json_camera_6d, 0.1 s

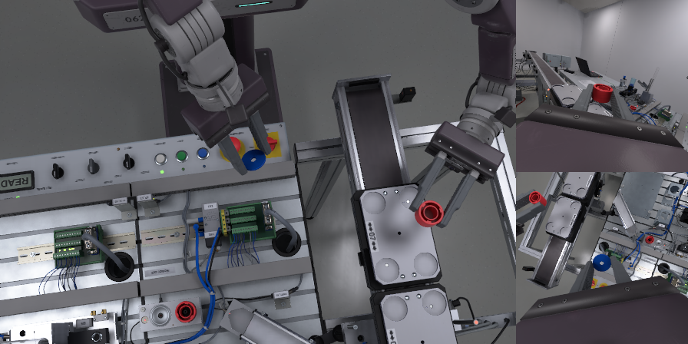R -11 -25 826, 27 55 79, -75 64 -18, 39. L 282 65 870, -54 81 -22, -84 -52 16, 39. Camera 1114, 0 -27 -96
{"right": {"position": [-0.011, -0.025, 0.826], "rotation": [0.603, 0.542, -0.585, -0.750, 0.635, -0.184], "gripper": 0.039}, "left": {"position": [0.282, 0.065, 0.870], "rotation": [-0.020, -0.268, -0.963, -0.840, -0.518, 0.161], "gripper": 0.039}}

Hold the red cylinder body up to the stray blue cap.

{"right": {"position": [-0.011, -0.026, 0.825], "rotation": [0.654, 0.500, -0.567, -0.708, 0.670, -0.226], "gripper": 0.029}, "left": {"position": [0.239, 0.048, 0.872], "rotation": [-0.078, -0.319, -0.945, -0.807, -0.536, 0.248], "gripper": 0.000}}
